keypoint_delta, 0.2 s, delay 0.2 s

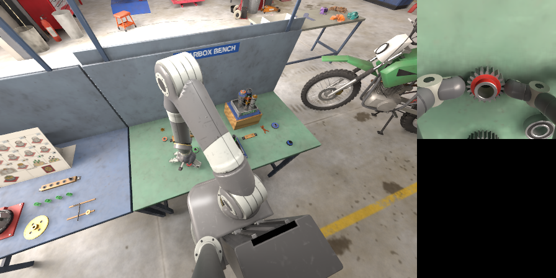R -131 890 366, 0 100 0, -94 0 35, 44, tips 0 -36 157, 30 125 157, 0 31 159, -30 121 160. Base. Head -19 58. Camera 893, 0 84 54, 100 0 0

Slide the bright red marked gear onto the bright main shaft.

R500503500492501503508501497t500506501i500500500m500498501r500505496 B500500500 E501500
